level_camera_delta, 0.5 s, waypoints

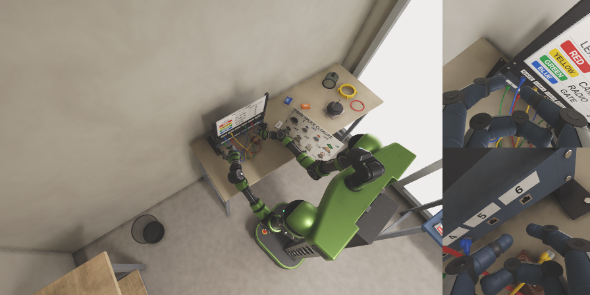R 203 1630 948, -42 68 60, 90 39 20, 0, tips 0 -13 146, 12 21 147, -12 -22 98. L -28 1401 678, -40 55 74, 51 -53 67, 0, tips 0 13 146, 12 -21 146, -12 22 97. Base. Camera 2552, -4 89 45, 100 5 0

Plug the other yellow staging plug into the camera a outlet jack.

R528495498506526515500t500500500i500500500m500500499 L500500500t500500500i500499500m500500500 B500500500
